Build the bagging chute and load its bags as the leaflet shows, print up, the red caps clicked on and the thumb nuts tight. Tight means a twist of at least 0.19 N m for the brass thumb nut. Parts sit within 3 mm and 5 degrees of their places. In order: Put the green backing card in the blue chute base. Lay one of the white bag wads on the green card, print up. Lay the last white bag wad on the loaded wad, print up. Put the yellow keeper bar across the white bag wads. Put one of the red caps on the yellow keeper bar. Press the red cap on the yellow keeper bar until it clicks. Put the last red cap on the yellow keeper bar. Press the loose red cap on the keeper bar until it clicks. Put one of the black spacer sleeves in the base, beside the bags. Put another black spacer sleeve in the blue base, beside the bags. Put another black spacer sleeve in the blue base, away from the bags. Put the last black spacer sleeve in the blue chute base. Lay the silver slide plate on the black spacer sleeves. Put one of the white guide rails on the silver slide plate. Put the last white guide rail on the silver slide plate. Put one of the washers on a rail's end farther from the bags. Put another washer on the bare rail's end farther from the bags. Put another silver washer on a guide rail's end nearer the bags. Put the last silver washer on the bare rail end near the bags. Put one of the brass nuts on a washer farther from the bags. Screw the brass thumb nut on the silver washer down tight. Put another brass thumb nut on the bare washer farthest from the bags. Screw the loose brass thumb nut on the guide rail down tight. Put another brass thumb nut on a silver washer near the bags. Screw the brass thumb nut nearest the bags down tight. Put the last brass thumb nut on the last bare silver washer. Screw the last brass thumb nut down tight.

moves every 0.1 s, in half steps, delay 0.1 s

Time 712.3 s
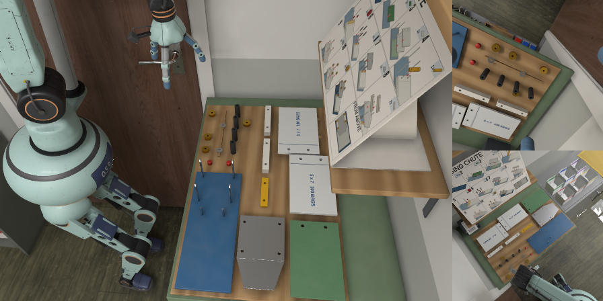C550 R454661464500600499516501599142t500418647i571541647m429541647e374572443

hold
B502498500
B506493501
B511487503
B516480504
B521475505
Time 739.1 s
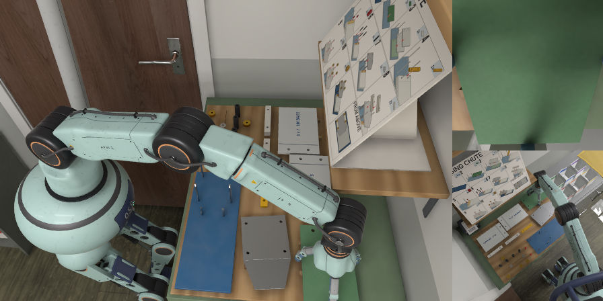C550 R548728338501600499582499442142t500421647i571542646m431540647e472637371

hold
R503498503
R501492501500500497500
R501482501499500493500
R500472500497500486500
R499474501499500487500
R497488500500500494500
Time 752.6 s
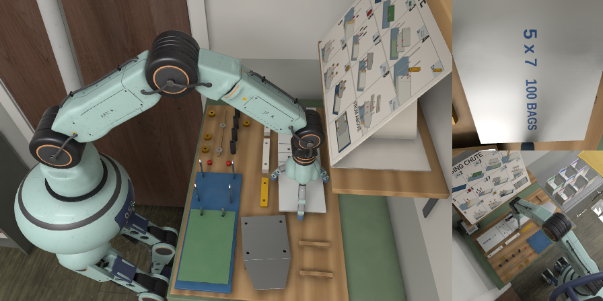C550 R539728399501600499581499441142t500416645i574543645m427542645e467614402

Rt500505501
Rt500497499i501500500m505497500
Ri502500500
Rm504498500
Ri501500500m504498500
Rm505497500
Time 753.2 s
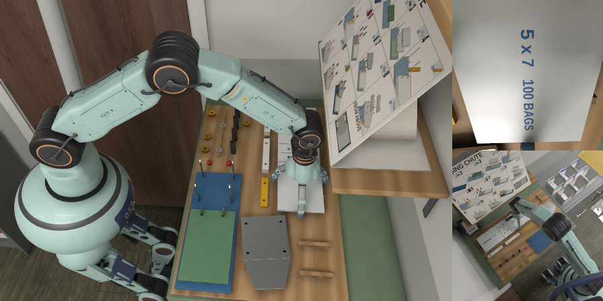C550 R539728399501600499581499441142t500416645i572542646m435538647e467614402

hold
Rt500506502i496498502m502499501
Rt500510503i491495503m506497502
Rt500509503i491495503m506496502
Rt500508502i492495503m508495501
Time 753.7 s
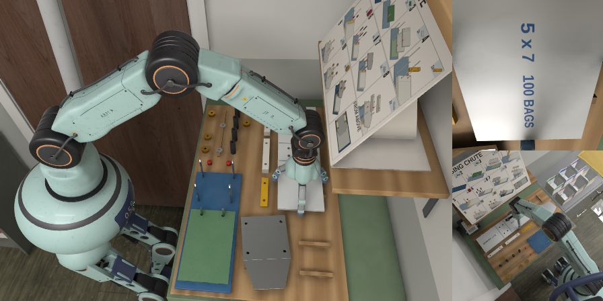C550 R539728399501600499581499441138t500420646i570542646m439535647e467614402

R500500500
Ri493494503
Rm507496502
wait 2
R500494500500500497500
R500488500500500494500
R499478501500500494500
R500472500500500494500
R500478500
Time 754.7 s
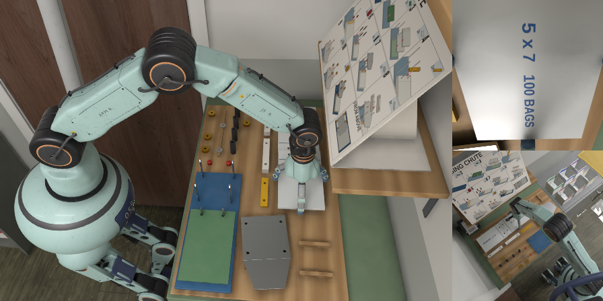C550 R539724399505600499581495441138t500421646i570542646m440535647e465610402

hold
hold
hold
R497478497499500499500
R490454493
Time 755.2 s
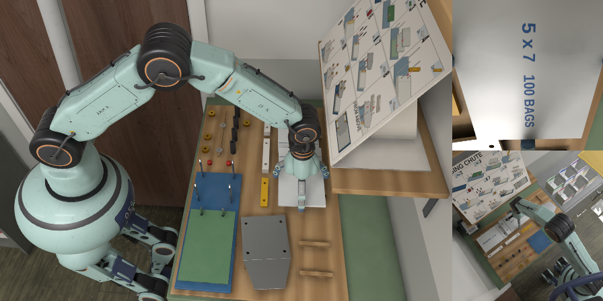C550 R539721399506600498581494441138t500421646i570542646m440535647e463609402

R470440481
R451438464501500501500
R434448450501500504500
R423466444
R418480440
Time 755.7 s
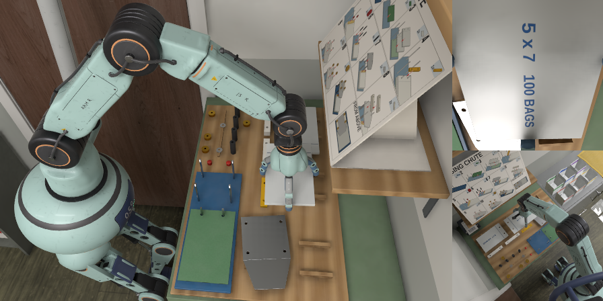C550 R524707389505600499581495441138t500421646i570542646m440535647e450595398

R417484439m507497501
R414486439500502503500
R417488439
R417488439500500506500
R417488439
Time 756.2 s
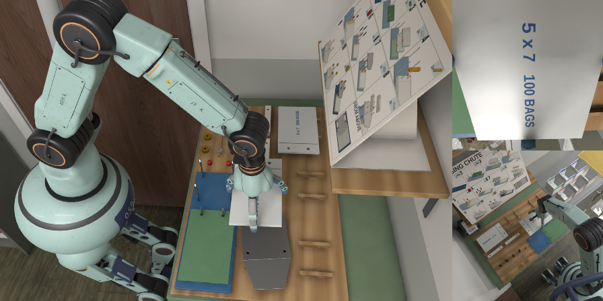C550 R501703372504600499580497441138t500421646i570542646m440536647e435585393

R417488439
R417490439
R417502441500500503500
R423520444
R440548453499502504500
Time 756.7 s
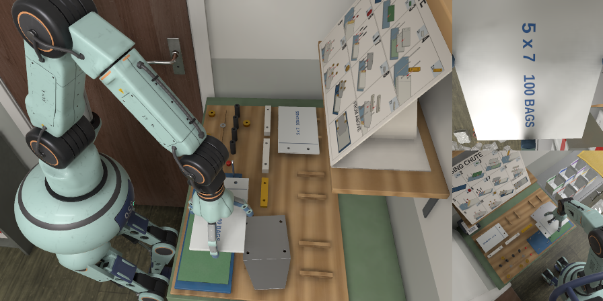C550 R478704356502600500581498441138t500421646i570542646m440536647e425580390

R459570467
R479566484
R493548496
R499524499t499506502i491494504
R500506500
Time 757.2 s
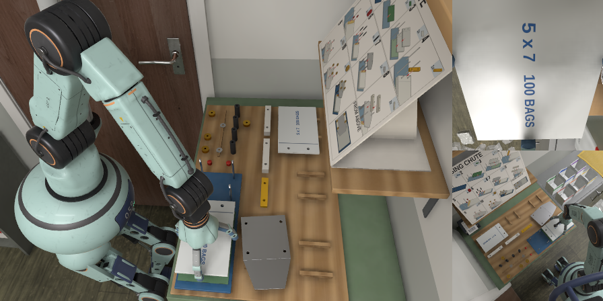C550 R473718352501600499580499440138t500421646i570542646m440536647e431585384

hold
hold
R500502500
R500506500
R500510500
R500510500
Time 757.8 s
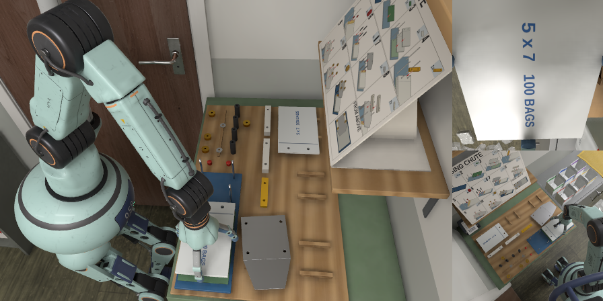C550 R473719352501600499580499440138t500420646i570542647m440536647e432585383

R500510500501500499500
R500510500
R500510500
R499510501
R499512501
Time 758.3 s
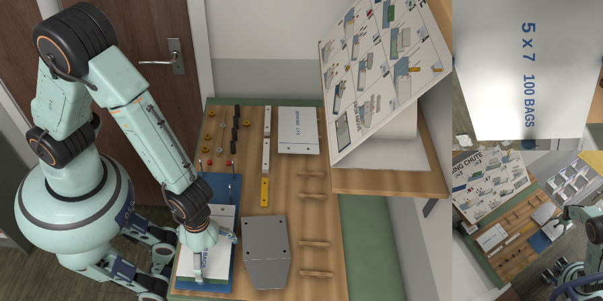C550 R473722352501600500580499440138t500420646i570542647m440536647e434587382

R500512500
R503510500
R501510501
R500510500
R499510499
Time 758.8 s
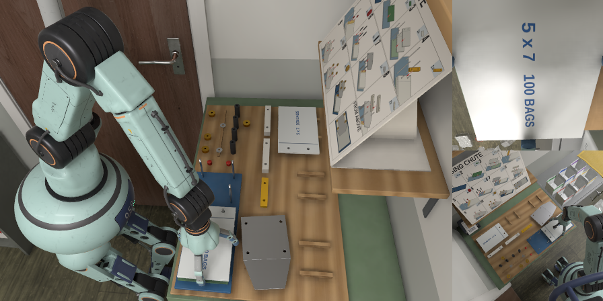C550 R473725352501600500580499440138t500420646i570542647m440536647e436588380

R500510500
R500510500
R500500500
hold
hold
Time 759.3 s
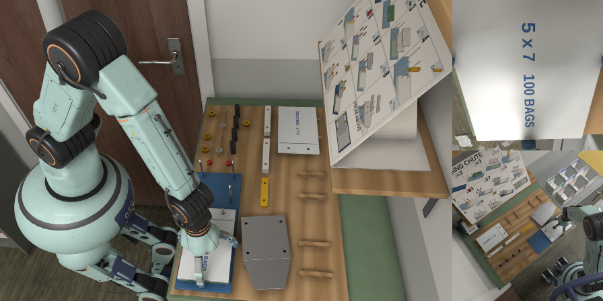C550 R473727352501600499580498440138t500420646i570542647m440536647e437589380

hold
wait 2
Rt499506502i493494503m506497501
Rt500502501i497497502m502498501
Rt500499500i501500500m499500500
Rt500498500i502501499m498501500
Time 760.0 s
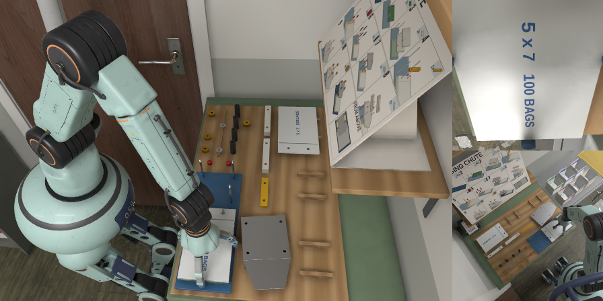C550 R473727352501600499580499440140t500419646i571542647m439536647e437589380

Rt500496499i504502497m496503500
Rt500494497i507504495m487508497
Rt500496499i505502497m489506498
Rt500499499i500499500
hold
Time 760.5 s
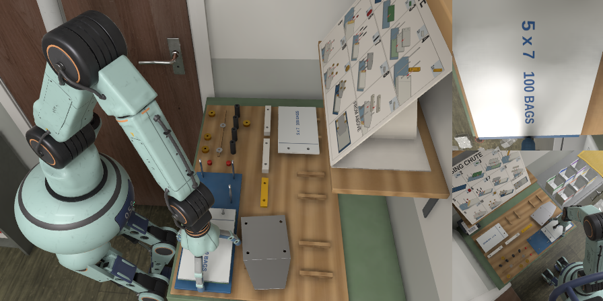C550 R473727352501600500580499440142t500414644i576544643m427543645e437589380

Rt500501500m499500500
Ri499499501
hold
R500498500
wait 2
R500494500
R500486500
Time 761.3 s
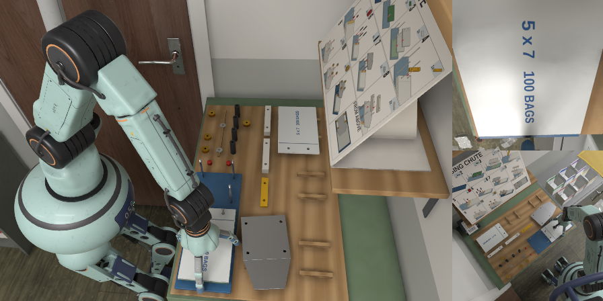C550 R473726352501600500580499440142t500414644i574543645m426543645e437589380

R500482500
R500482500
R500484500
R500488500
R500492500
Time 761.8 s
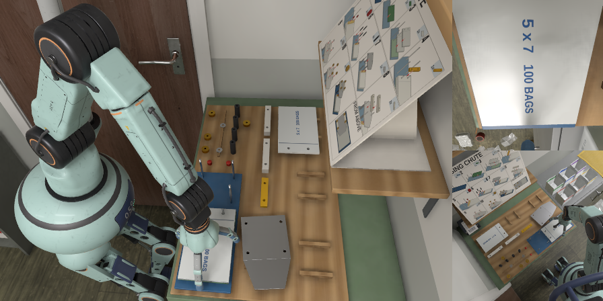C550 R473722352502600500580499440142t500414644i574543645m426543645e434586382

hold
hold
R504480507500494500500
R511458520500484500500
R529452550500460500500
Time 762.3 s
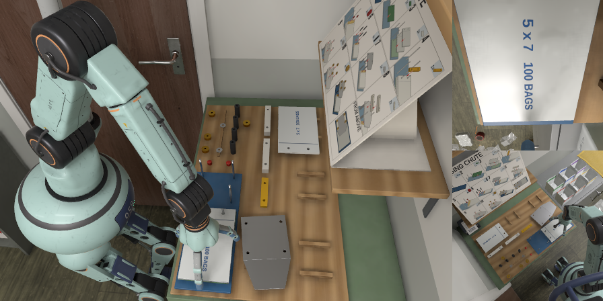C550 R473718353502600500582499443142t500414644i574543645m426543645e431584385

R550458580497436500500
R563474598499420499500
R567488608499414499500
R567496608499414499500
R568498609499412499500
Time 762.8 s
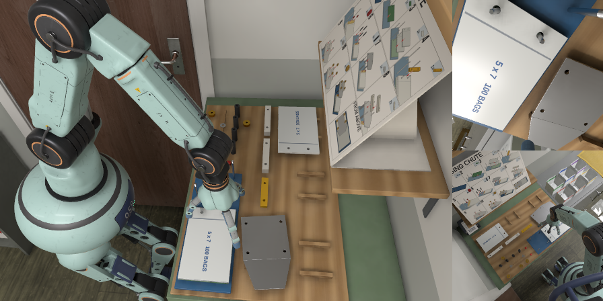C550 R488710377502600498600498506142t500414644i574543645m426543645e432583396

R567498608499412499500
R568498609499410499500
R568498609499410499500
R568498609499412499500
R567498608499414499500
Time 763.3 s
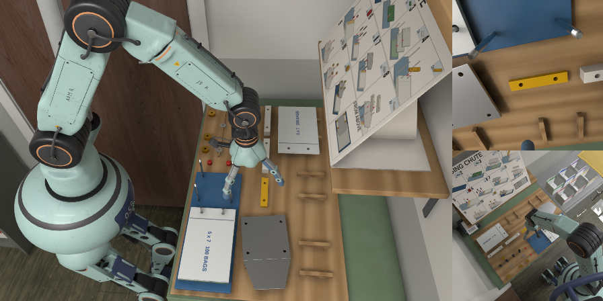C550 R507709406504600498561499579142t500414644i574543645m426543645e442588406

R566498607499414499500
R566496607497412497500
R567496608497412497500
R568498609496412499500
R567498608496412499500
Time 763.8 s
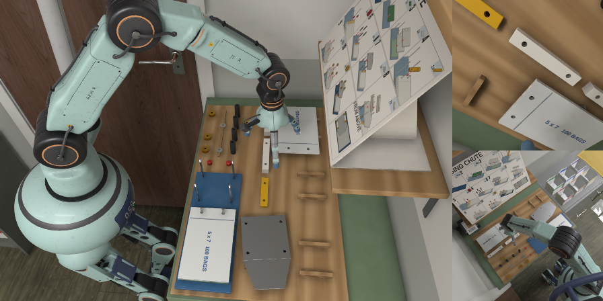C550 R526708436505600498483502599142t500414644i574543645m426543645e454600419

R567500608496412499500
R567508605496414499500
R557536590497428497500
R542564568497444497500
R522566537499468499500
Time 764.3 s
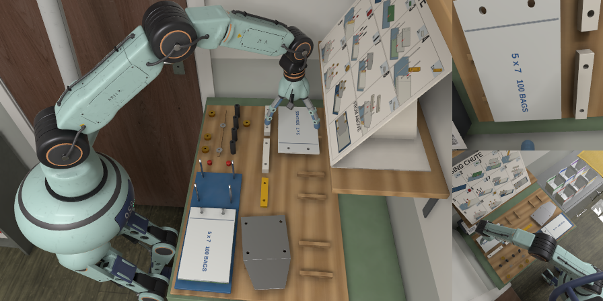C550 R543713463506600498420506560142t500414644i574543645m426543645e466620433

R510550513501488501500
R503528500
hold
hold
hold
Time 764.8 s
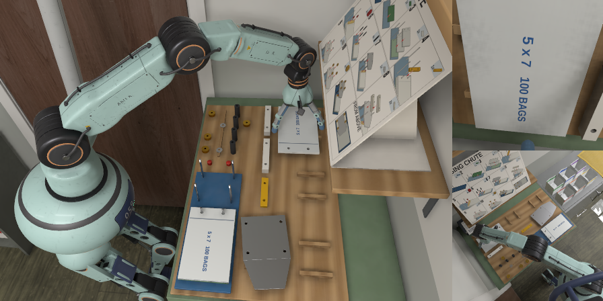C550 R545722466506600499415505552142t500414644i574543645m426543645e468625435

R500502500
R501506501
R500510503501500501500
R500512503
R500510503500498503500
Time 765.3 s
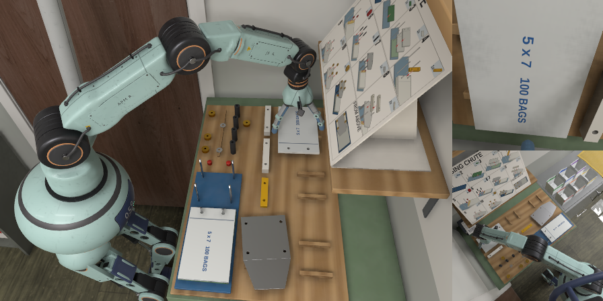C550 R545724466505600499415505552142t500414644i574543645m426543645e469627435

R500510503
R500512503500500503500
R500512500
R501510499501500501500
R500508500
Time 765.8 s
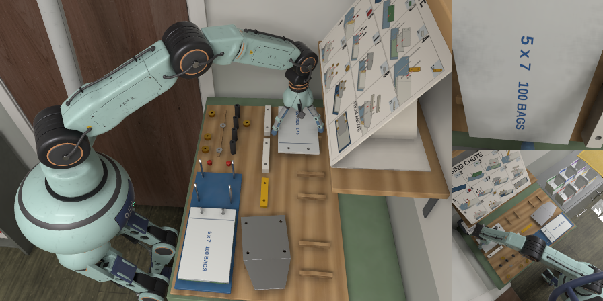C550 R545727467503600499414503551142t500414644i574543645m426543645e470630435

R500506500500500503500
hold
R500500500500500500500
hold
hold
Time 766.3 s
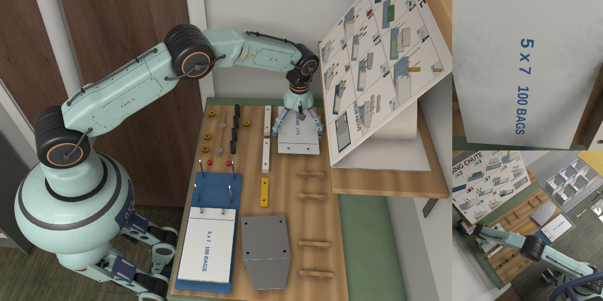C550 R545728467502600500414502551142t500414644i574543645m426543645e470631435

Rt500506502i496498502m506496502
hold
Ri496498502m504497501
Rt500499500i500499500m502499501
Rt500502501i495497502m506496502
Rt500504502i493495503m509495503
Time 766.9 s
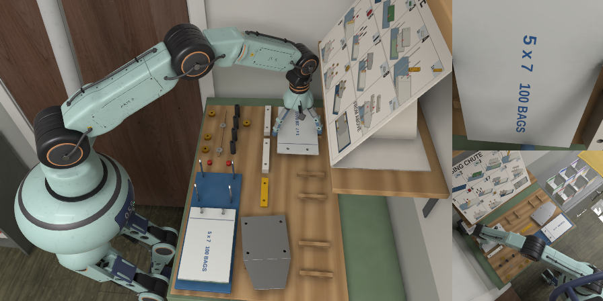C550 R545728467502600499414502551142t500417646i572542646m430541646e470631435

Rt500505502m508496503
Rt500509503i493495503m508495502
Rm506495501
hold
Rt500507503i494494503
R500498500
R500494500
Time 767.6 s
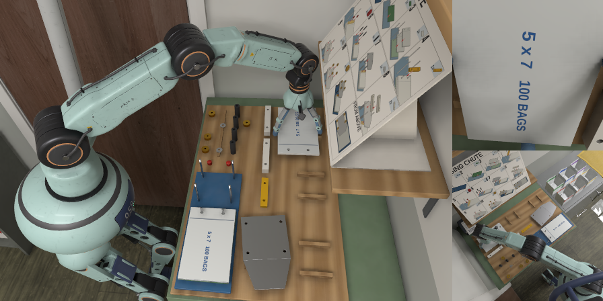C550 R545728467502600499414502551142t500418646i570540647m434539647e470630435

R500486500500500497500
R500474500500500494500
R499472501500500494500i494494503m504494502
hold
R500496500
